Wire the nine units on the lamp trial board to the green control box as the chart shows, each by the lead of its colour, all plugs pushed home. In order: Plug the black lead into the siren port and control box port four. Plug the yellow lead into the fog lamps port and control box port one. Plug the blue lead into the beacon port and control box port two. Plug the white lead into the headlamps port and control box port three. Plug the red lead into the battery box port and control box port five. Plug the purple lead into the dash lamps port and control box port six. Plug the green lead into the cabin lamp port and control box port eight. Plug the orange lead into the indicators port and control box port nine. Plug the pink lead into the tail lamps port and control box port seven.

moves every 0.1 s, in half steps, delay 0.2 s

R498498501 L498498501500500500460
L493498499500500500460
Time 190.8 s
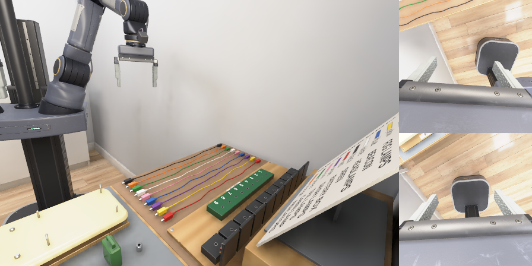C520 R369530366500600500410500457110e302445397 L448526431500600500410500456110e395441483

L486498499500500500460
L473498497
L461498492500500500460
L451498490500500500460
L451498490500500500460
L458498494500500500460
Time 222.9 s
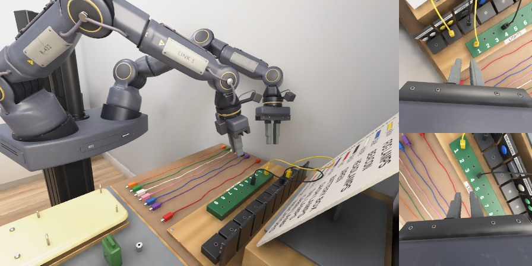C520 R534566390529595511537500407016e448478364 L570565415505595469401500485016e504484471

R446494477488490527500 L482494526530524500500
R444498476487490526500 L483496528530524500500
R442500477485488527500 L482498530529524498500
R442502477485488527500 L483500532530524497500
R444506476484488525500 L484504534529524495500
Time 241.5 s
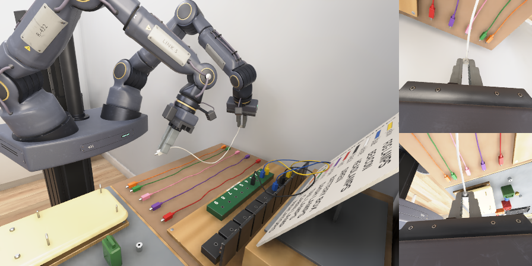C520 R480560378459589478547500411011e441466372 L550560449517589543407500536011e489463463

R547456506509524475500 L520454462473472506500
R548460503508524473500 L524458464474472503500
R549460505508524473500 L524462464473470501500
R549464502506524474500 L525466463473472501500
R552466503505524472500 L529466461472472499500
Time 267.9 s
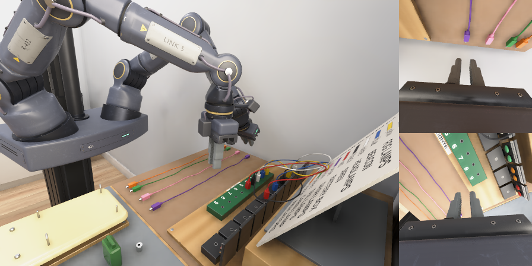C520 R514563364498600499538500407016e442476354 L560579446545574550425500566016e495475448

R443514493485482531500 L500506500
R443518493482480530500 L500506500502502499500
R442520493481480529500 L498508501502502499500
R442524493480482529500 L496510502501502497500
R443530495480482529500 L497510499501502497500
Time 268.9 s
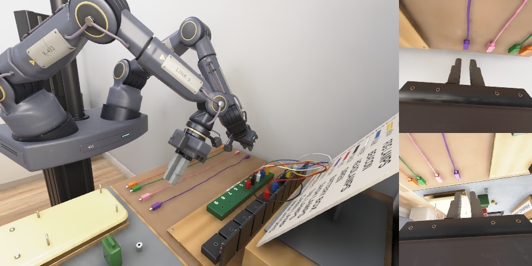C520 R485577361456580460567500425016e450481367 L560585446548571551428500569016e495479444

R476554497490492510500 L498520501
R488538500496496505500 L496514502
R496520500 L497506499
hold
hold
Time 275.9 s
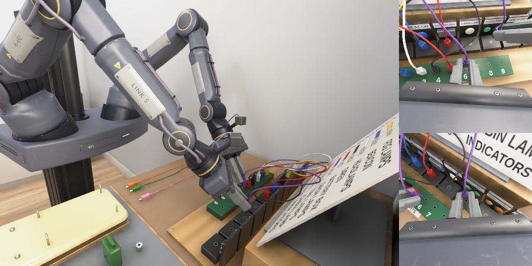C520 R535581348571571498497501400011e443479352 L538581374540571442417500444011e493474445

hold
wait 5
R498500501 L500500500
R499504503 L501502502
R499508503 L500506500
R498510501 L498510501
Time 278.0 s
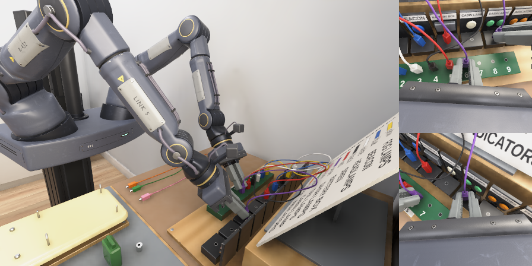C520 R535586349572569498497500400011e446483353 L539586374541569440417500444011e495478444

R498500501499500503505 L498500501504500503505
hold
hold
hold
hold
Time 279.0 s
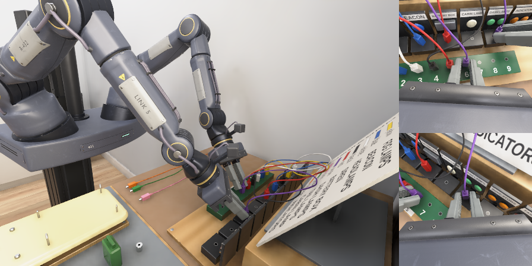C520 R534586349571571497497500400016e446482353 L538586374540571442417500444016e494477444

R468466504500498504500 L485466527503504501500
R463452507500496509500 L485450536506508503500
R457446513500490516500 L490448544515514510500
R454456516499486523500 L496458550521520513500
R457462517499486528500 L505462554526524513500
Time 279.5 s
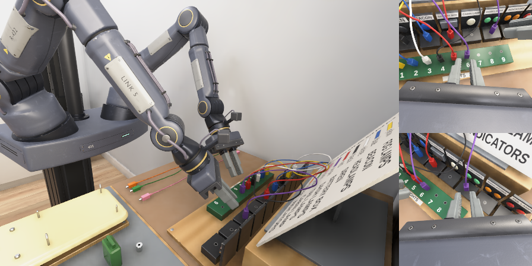C520 R527578350568573499499500400016e440474353 L535578381537573442415500447016e492470451

R458466519499484530500 L507466553526526513500
R458468519499484530500 L507468553527526512500
R458472519498484529500e478494480 L506472552526526511500
R458476519496484530500e487496489 L504476548528526510500
R460480518496484530500 L502480549527524508500
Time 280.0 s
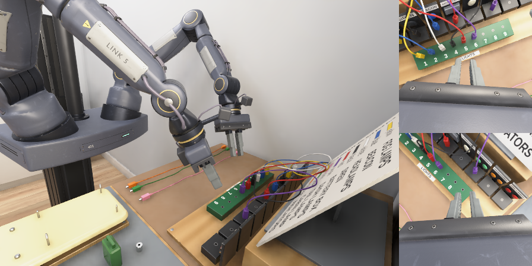C520 R515568355545589506514500401016e428466345 L537568396514589457405501469016e494468474

R458482519493484529500 L503482551529524507500
R456484520493484529500 L504484553529526507500
R457486521493486529500 L504488553530526504500
R456490520492486527500 L502492554530524501500
R455494518490484528500 L502494554530524500500
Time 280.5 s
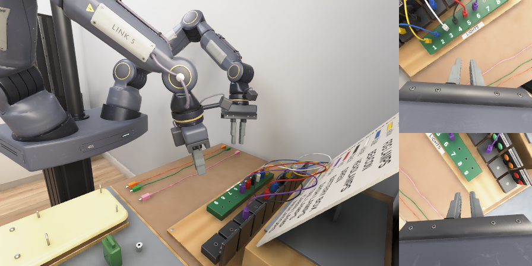C520 R505564359522597506526500404016e427464346 L538564408502597477401500489016e494468475

R454498516490484528500 L502496554530524500500
R455500518489484526500 L502498554530524500500
R453502519488486527500 L501502552529524498500e502504492
R453504519488486527500 L502504554529526495500
R453508519487484526500 L501508556529526495500
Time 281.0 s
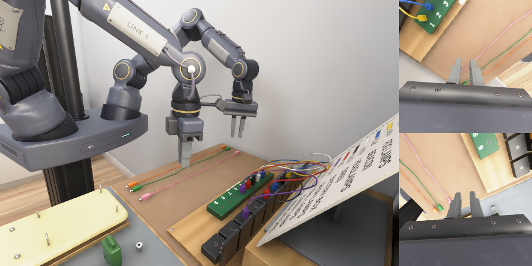C520 R494564364498600499540500408016e430464350 L539563422500600503401500511016e493467472

R453512519487484526500 L500510555530526492500
R452514520485484527500 L500512555529524491500
R451516518484484525500 L499514556526524490500
R451518518483486523500 L499518556526524490500
R449522519484486525500 L500522557527526487500
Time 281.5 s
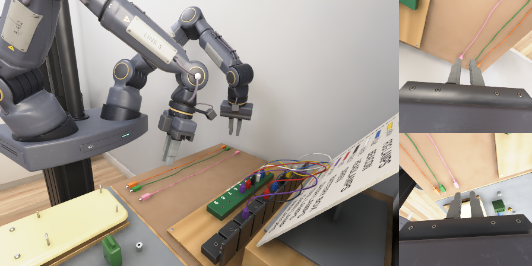C520 R483566369475596485552500415016e435465358 L540566436510596527406500533016e493466470

R453524519483486523500 L500524555527524487500
R452528520483484523500 L499526556526524485500
R452532520482484521500 L500530553524524485500
R451540518480484522500 L499540556525526484500
R453548519482486521500 L500546553523524483500
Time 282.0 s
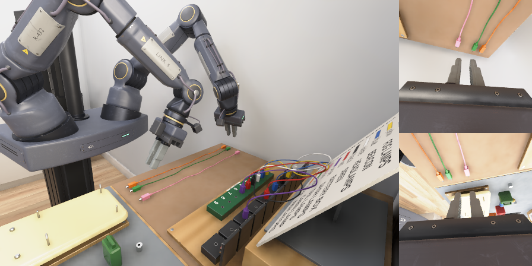C520 R470573374459585467563500423016e442469367 L541573451529585545416500554016e492465467

R459556516485488518500 L498554547519522485500e524534473
R467558511486490512500 L499556535516516487500e528542476
R479550507490494508500 L498548522510510492500
R489536504 L497534511504504495500
R496518500 L497516504
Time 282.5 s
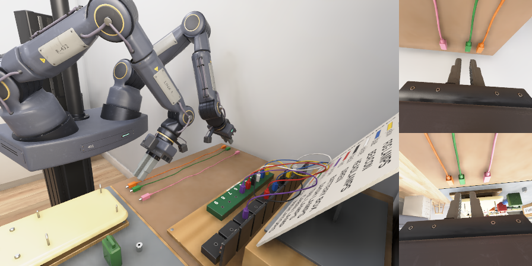C520 R460587378451571450572500430016e451480379 L541587463548572551427500568016e496472461

hold
hold
R498498501
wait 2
R497500499
R497502499 L497502499
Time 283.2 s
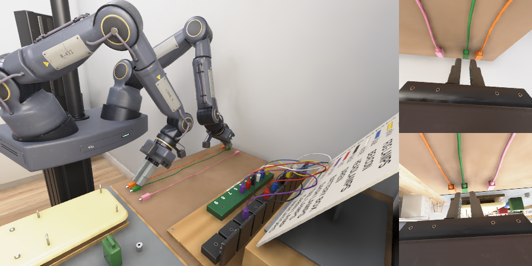C520 R460590379451571449572500430016e454484381 L541590464549571551428500569016e498476459

R497506499 L497504499
R497508499 L497508499
R497510499 L497510499
R497512499 L497510499
R497512499 L499510498
R497512499 L499510498
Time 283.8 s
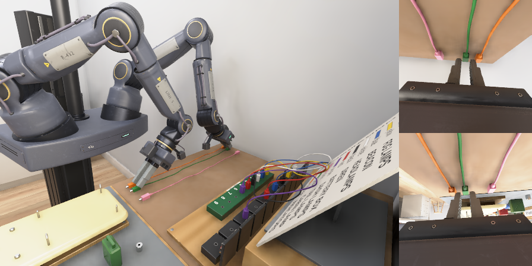C520 R460592379451571449572500430016e454485382 L541592464549571551428500569016e499477458

R498510501 L497508499
hold
R500500500500498500500 L498500501
R500500500500498500484 L498500501500502500484
hold
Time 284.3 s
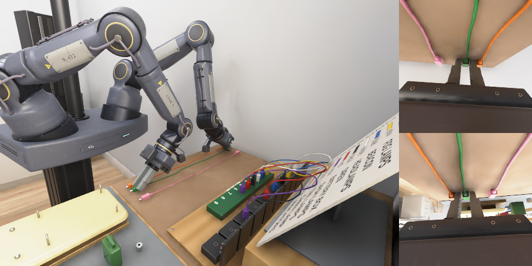C520 R459595379451571449572500430016e455487382 L541594464549571551428500569016e500479457

L498500501500500500500
hold
hold
hold
hold
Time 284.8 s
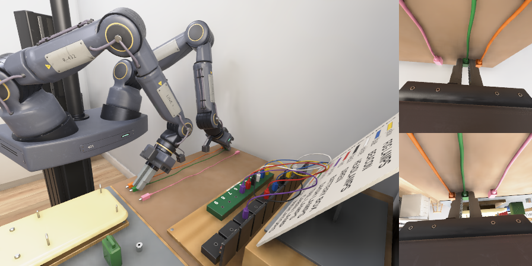C520 R460595379451570449572500431011e455487382 L541594464549571551428500569011e500479457

hold
R499486498502502499500 L499486498
R502468499504504498500 L497468495498498501500
R506444499506508494500 L495442487496496505500
R511426499509512491500 L495424478490492508500
R520412498511520487500 L494410464486490512500
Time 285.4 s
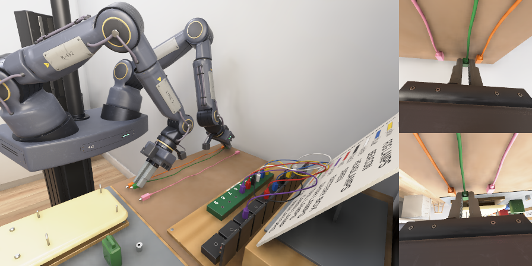C520 R460591379451572451571500430011e454485381 L541591463548571551427500569011e499477458

R526408497514524483500e453438448 L493406454483486514500
R534410495516528480500 L495410446479486516500
R535416492515528478500 L496416443477484517500
R536426491515528478500 L497426445477484517500
R536432491514528476500 L499432441477486517500
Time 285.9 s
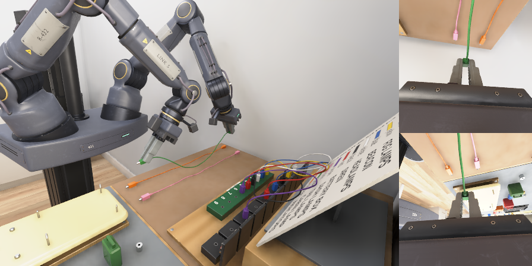C520 R467568378455584469556500417011e443469370 L540568452534583544421500561011e488462467

R537440489513528474500 L501440440476486515500
R539444488512526473500 L504442436475486514500
R541450487510526472500 L504450436474486515500
R541452487510526472500 L507454434474486515500
R540458485508526473500 L510460435473486513500
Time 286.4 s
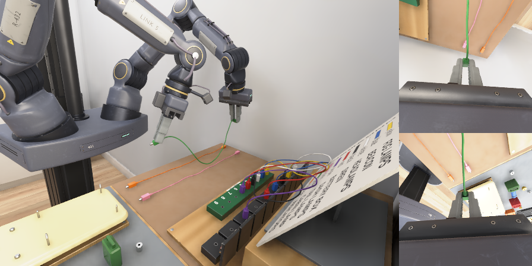C520 R478552375470595489534500406011e431459362 L540552436516595528413500550011e485458472

R544460485507526471500 L510460431473486513500
R546464484505526468500 L511464430472486511500
R545468482503524469500 L511468430472486511500
R544470480503524469500 L511470430472486511500
R547470481501524470500 L514472426471486509500
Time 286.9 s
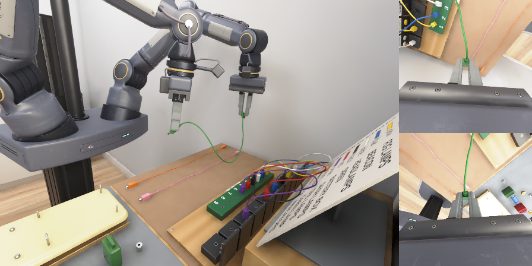C520 R489542371495600499511500401011e422453358 L543542419503600505408500538011e489461470

R547474481500524470500 L514476426471486509500
R548476480499524469500 L516476425470486508500
R549478477498526467500 L516478422470488508500
R551480476496524468500 L517480420469488506500
R553482475494524469500 L517482420469486506500
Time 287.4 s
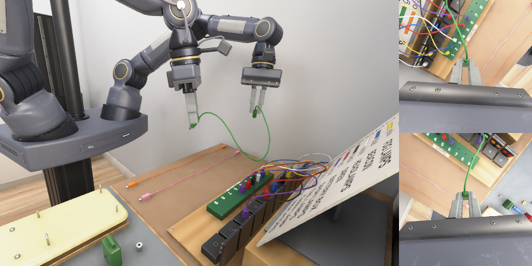C520 R502535366522598498488500401011e417450358 L548535399494598479404500526011e494468466

R557484475492524468500 L520484416467486507500
R559486474490524469500 L522488412468486504500
R562490472490524469500 L521490410470488503500
R567496468490524469500 L522494403470488503500
R572504465488524470500 L523504396467486502500
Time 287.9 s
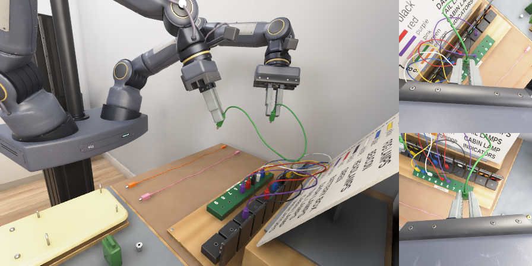C520 R517531359545588484467500406011e418449363 L553532377493588453401500515011e499477459

R573522467488522475500 L519524398470488500500
R567542477487520477500 L509542408475490500500
R531568503489514483500 L485568449482492501500e516536509
R494586531492508490500 L459586493488494500500
R468592545 L448590526
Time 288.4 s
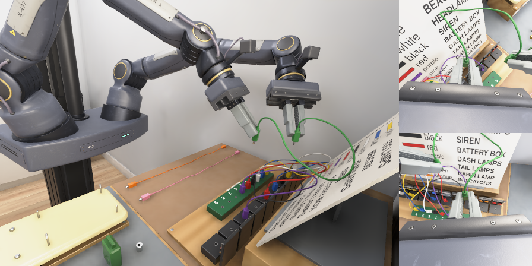C520 R536540352559572465449500414011e433457379 L556540351497573431400499504011e503492448

R462600544 L448598534
R468604534 L461602528
R476608522 L472608520
R484602513 L482602512
R490586508 L489586506
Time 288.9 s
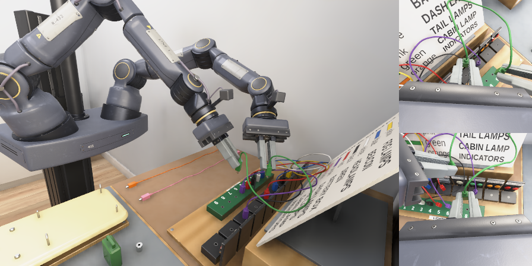C520 R529563361560571463447500415011e440465401 L547563357498571429400500503011e506493460

R493566504 L493566504
R496546500 L496544502
R497524499 L498522501
hold
hold
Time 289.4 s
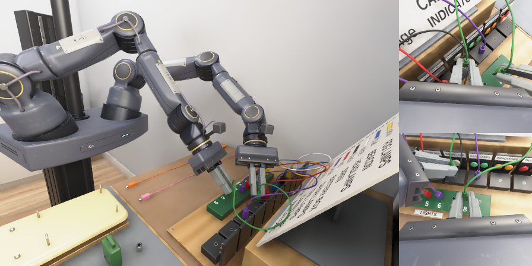C520 R528582363560571463447500415011e447484417 L545581359498571429400500503011e509504460

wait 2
R497500499 L497500499
R497504499 L497504499
R497508499 L497508499
R497510499 L497512499
R497512499 L497514499
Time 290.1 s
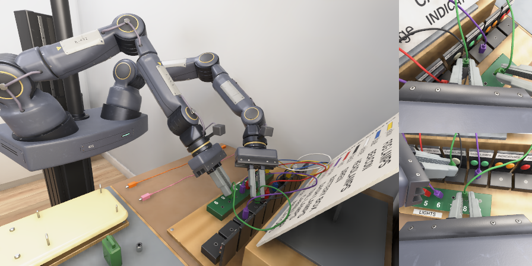C520 R528583363560571463447500415011e448485418 L545582359498571430400500503011e510505460

R498518501 L497516499
R498524501 L497524499500500500500
R498528501 L497528499
R498526501 L497526499
R498518501
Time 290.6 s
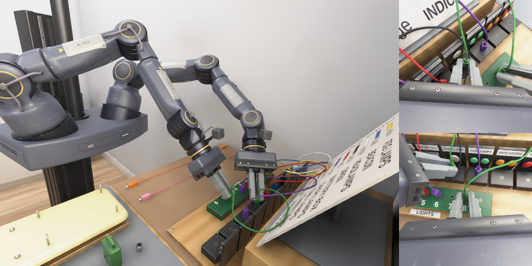C520 R528585362560570462447500415011e448490420 L545585359498570429400500503011e510508460

hold
hold
R497510499 L497508499
R497502499504500503510 L497502499504500500510
R497500499504500503505 L497500499502500499505
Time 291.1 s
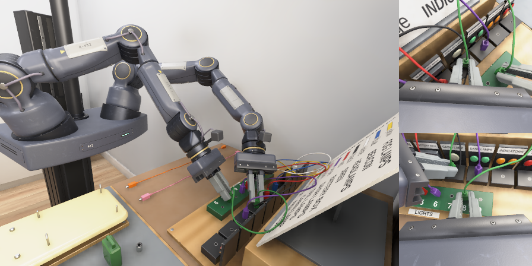C520 R528586362561569461447499415011e449492422 L545586359498570428400500503011e510510460

L497500499502500499500
hold
hold
hold
R496498502 L496496502
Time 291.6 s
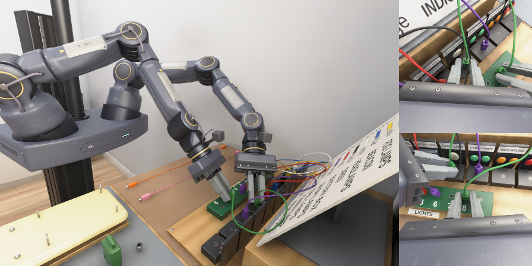C520 R528586362560571463447500415016e449490420 L545586359498571429400500503016e510509460

R493498504 L498496505
R488496507 L500494512
R482490508 L498490517
R478482510e485490518 L496482523
R471464514501496502500 L497466531504502500500
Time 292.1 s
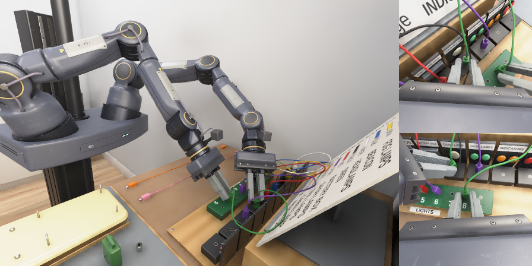C520 R526586363560571463447500415016e448489421 L545586360498571429400500503016e510508461

R465452515504492507500 L496450543509504500500
R458450512509486516500 L495446553515508498500
R455460509513480523500 L493456561524512498500
R456464506512476525500 L493462561529514498500
R458464507510474526500e460426275 L490466560530514497500
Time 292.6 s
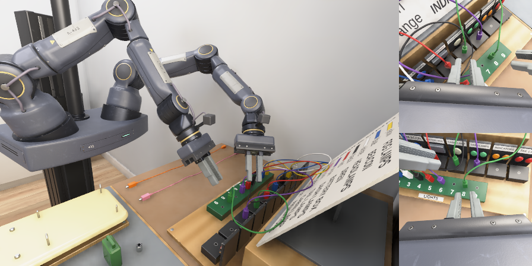C520 R518576367557577470453500412016e442475416 L545576371496576435400501507016e509498467

R460464506510474526500e456464293 L491470562530514497500
R458466507511474528500e455490328 L491470562530514497500
R458474507509474529500e463506372 L491476562529514495500
R459478509507474528500e474514407 L493478561528514493500
R457482510505474529500 L491480562528514493500
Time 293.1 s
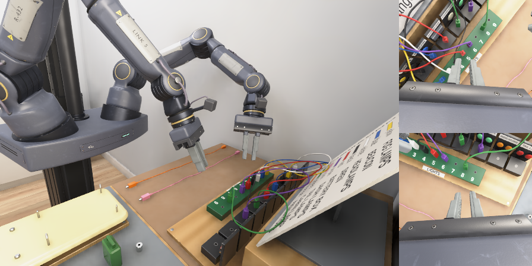C520 R508568369542590489474500403016e432458367 L543568387492590458402500519016e503483468

R457486510505474529500 L491484562528514493500
R456488508503474530500 L492488564530514492500
R455490509503476530500 L492490564529514491500
R456494511500476530500 L491494562529512491500
R456496511499476530500 L492496564526512490500
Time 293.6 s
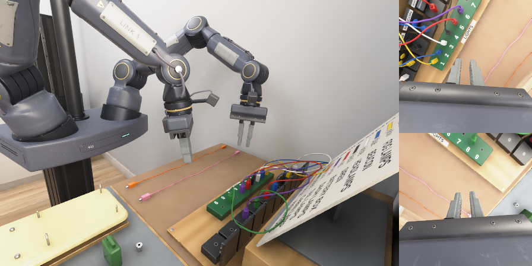C520 R497564371518598499498500400016e426460351 L542564404495598483405500531016e498474468

R457500513498476529500 L493498566526514490500
R454504512496474530500 L491502567528514489500
R456506511493474529500 L491504567527514487500
R456508511492476527500 L491508567527514487500
R454510512492476527500 L493508566525512488500
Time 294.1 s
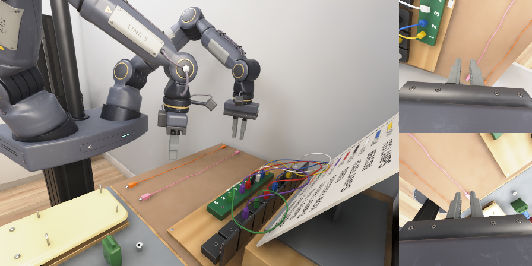C520 R486564374492600498520500402016e429463350 L540564421504600508410500543016e493467468

R454514512490476528500 L491512567525512486500
R452516513488476527500 L492514568526514485500
R452518513488474527500 L490518569526514485500
R454522512487474526500 L491520567525514484500
R452526513487474526500 L492524568524514482500
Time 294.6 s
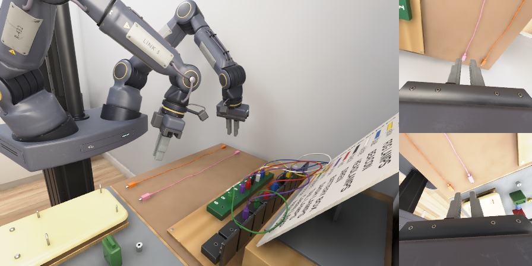C520 R474567378469594486541500409016e435467355 L539567438518594529415500553016e489462467

R451530511484476525500 L492528568524512482500
R452532513483476523500 L492532568524512482500
R453542514483476523500 L490540569524514482500e513518474
R454548512482476521500e543548545 L491546567523514483500
R460554511483478519500e541554541 L493554557518510483500
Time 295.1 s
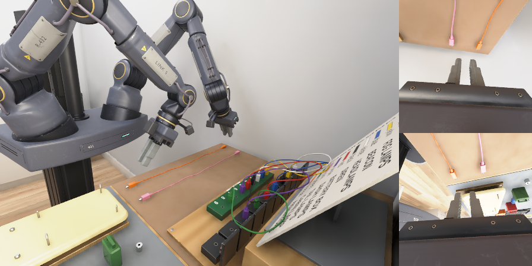C520 R463575381455582465561500421016e444472364 L538575456537582545422500563016e487461463

R468556508487484514500e536552540 L494556542513508486500
R481550506492490507500e526544531 L494550526509506491500
R489538501496496502500 L496536514
R496520500 L496518505
R497506499500500500500
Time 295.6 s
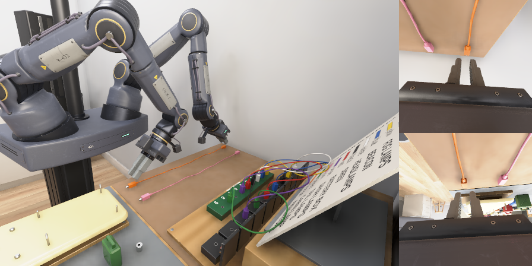C520 R455589383451571449572500431016e453485374 L536589468549571551428500569016e494471455

hold
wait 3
L499500498
R498502501 L499502498
R498506501 L499506498
R497510499 L500508500
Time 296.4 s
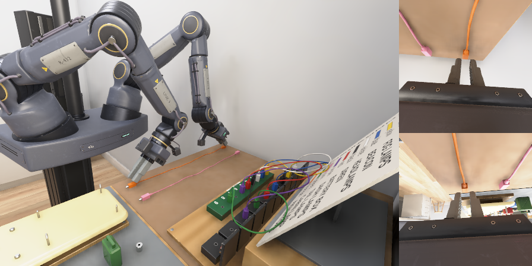C520 R455590383451571449572500431016e454487375 L536590468549571551428500569016e495473454

R497512499 L498510501
R497512499 L497510499
R499512498 L497510499
R499510498 L497510499
R498508501 L498508501
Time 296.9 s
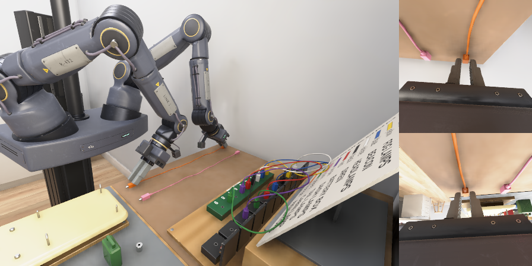C520 R455593383451571449572500431016e455489376 L536593468549571551428500569016e496475453

hold
R497500499
R497500499500500500484 L497500499500500500484
hold
hold
